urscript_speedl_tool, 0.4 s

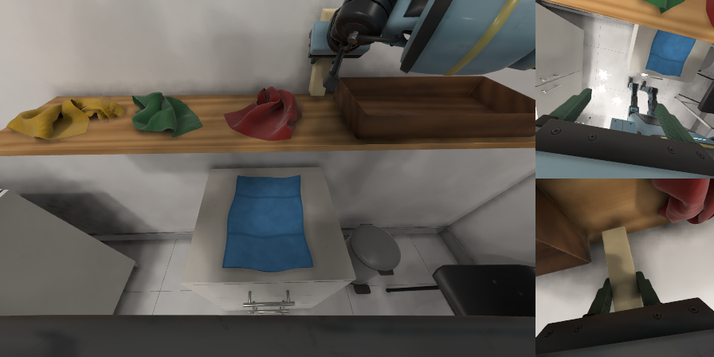R 142 143 530, 0 54 84, -100 -1 0, 40. L -284 41 140, 0 100 0, 100 0 0, 110. Base. Head 0 49. Camera 1323, 0 75 66, 100 0 0

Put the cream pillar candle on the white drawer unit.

speedl(in_tool([0.049, -0.008, -0.178, 0.00, 0.00, 0.00]), a=5) # right
rq_move(177) # right
speedl(in_tool([0.000, 0.000, 0.000, 0.00, 0.00, 0.00]), a=5) # left
rq_move(0) # left
set_base([0.000, 0.000, 0.000])
set_head([0.00, 0.00])
